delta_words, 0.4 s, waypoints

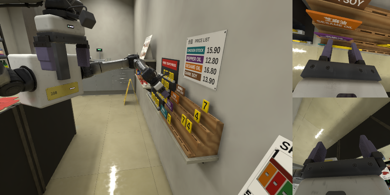R -205 33 374, 0 100 0, -38 0 -93, 94. L 131 267 888, 66 74 12, 17 0 -98, 45. Base. Camera 454, 1 31 95, 100 -2 0

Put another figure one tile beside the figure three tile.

R right 0 tipaway 0 L left 15 up 24 away 142 tipaway 0 close 10 B500500500
